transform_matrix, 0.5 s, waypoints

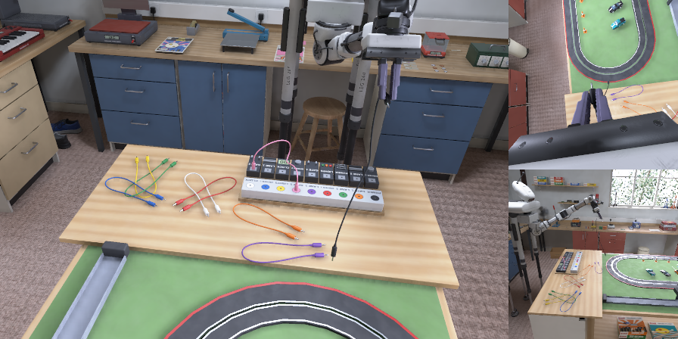R 942 114 527, 49 7 -87, 12 -99 -1, 12. Base. Camera 1771 -43 890, -80 -12 -58, -17 99 2
matrix: 0.863 0.117 0.492 0.942 0.096 -0.993 0.067 0.114 0.497 -0.011 -0.868 0.527; gripper: 0.012
base: 0.000 0.000 0.000

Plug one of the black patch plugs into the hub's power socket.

matrix: 0.862 0.125 0.491 0.949 0.104 -0.992 0.070 0.107 0.496 -0.010 -0.868 0.526; gripper: 0.000
